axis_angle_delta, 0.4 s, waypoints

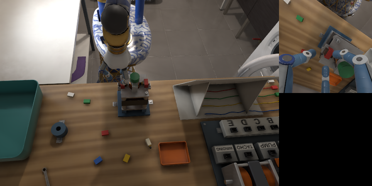R 472 -66 220, 0 0 -100, 14 99 0, 41, tips 0 -32 146, 23 13 146, -23 13 146. Camera 891 -121 789, -50 17 -85, 24 97 6

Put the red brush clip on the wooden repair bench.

position: 0.3 0.2 -4.2; gripper: 4.6; thumb: 0.0 0.1 0.1; index: 0.4 0.2 0.1; middle: -0.4 0.2 0.1
